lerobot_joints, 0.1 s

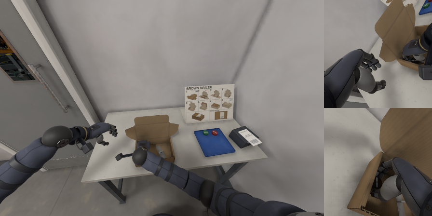R joints 25 1 -57 91 -15 -82 59, 497 62 806, 8 0 -100, 100 -1 8, 33, tips 15 21 124, 24 69 125, 6 70 125, -11 43 56, -22 42 51. L joints 27 57 -30 124 58 -61 12, 492 202 985, 14 -10 -99, -80 57 -17, 36, tips 15 -21 124, 21 -72 125, 4 -72 125, -12 -73 121, -27 -75 109. Torso joints 734. Base. Camera 135 -12 1456, 76 -11 -64, -14 -99 0
{"right_j1.pos": 24.5, "right_j2.pos": 0.7, "right_j3.pos": -57.5, "right_j4.pos": 90.9, "right_j5.pos": -14.5, "right_j6.pos": -81.7, "right_j7.pos": 59.2, "right_grip.pos": 35, "right_thumb_x.pos": 15.4, "right_thumb_y.pos": 21.4, "right_thumb_z.pos": 124.3, "right_index_x.pos": 24.0, "right_index_y.pos": 69.0, "right_index_z.pos": 125.4, "right_middle_x.pos": 6.2, "right_middle_y.pos": 70.3, "right_middle_z.pos": 125.3, "right_ring_x.pos": -10.5, "right_ring_y.pos": 43.1, "right_ring_z.pos": 55.8, "right_little_x.pos": -22.0, "right_little_y.pos": 41.8, "right_little_z.pos": 51.0, "left_j1.pos": 27.4, "left_j2.pos": 57.4, "left_j3.pos": -29.7, "left_j4.pos": 124.1, "left_j5.pos": 57.6, "left_j6.pos": -61.0, "left_j7.pos": 11.9, "left_grip.pos": 37, "left_thumb_x.pos": 14.7, "left_thumb_y.pos": -21.4, "left_thumb_z.pos": 124.4, "left_index_x.pos": 20.7, "left_index_y.pos": -72.1, "left_index_z.pos": 125.1, "left_middle_x.pos": 4.2, "left_middle_y.pos": -72.3, "left_middle_z.pos": 125.4, "left_ring_x.pos": -12.1, "left_ring_y.pos": -72.5, "left_ring_z.pos": 121.2, "left_little_x.pos": -27.3, "left_little_y.pos": -75.1, "left_little_z.pos": 109.2, "t1.pos": 734.1, "forward.pos": 0.0, "left.pos": 0.0, "turn_left.pos": 0.0}

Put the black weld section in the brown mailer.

{"right_j1.pos": 24.4, "right_j2.pos": 0.9, "right_j3.pos": -57.4, "right_j4.pos": 90.9, "right_j5.pos": -14.5, "right_j6.pos": -81.4, "right_j7.pos": 59.3, "right_grip.pos": 19, "right_thumb_x.pos": 16.3, "right_thumb_y.pos": 36.0, "right_thumb_z.pos": 121.2, "right_index_x.pos": 23.1, "right_index_y.pos": 63.6, "right_index_z.pos": 124.2, "right_middle_x.pos": 6.1, "right_middle_y.pos": 63.2, "right_middle_z.pos": 123.3, "right_ring_x.pos": -10.8, "right_ring_y.pos": 43.5, "right_ring_z.pos": 55.5, "right_little_x.pos": -21.3, "right_little_y.pos": 41.0, "right_little_z.pos": 51.2, "left_j1.pos": 27.4, "left_j2.pos": 57.3, "left_j3.pos": -29.8, "left_j4.pos": 124.0, "left_j5.pos": 57.5, "left_j6.pos": -61.1, "left_j7.pos": 11.8, "left_grip.pos": 38, "left_thumb_x.pos": 14.7, "left_thumb_y.pos": -21.2, "left_thumb_z.pos": 124.4, "left_index_x.pos": 20.7, "left_index_y.pos": -71.9, "left_index_z.pos": 125.1, "left_middle_x.pos": 4.2, "left_middle_y.pos": -72.2, "left_middle_z.pos": 124.9, "left_ring_x.pos": -12.2, "left_ring_y.pos": -72.6, "left_ring_z.pos": 121.2, "left_little_x.pos": -27.3, "left_little_y.pos": -75.0, "left_little_z.pos": 109.2, "t1.pos": 734.1, "forward.pos": 0.0, "left.pos": 0.0, "turn_left.pos": 0.0}
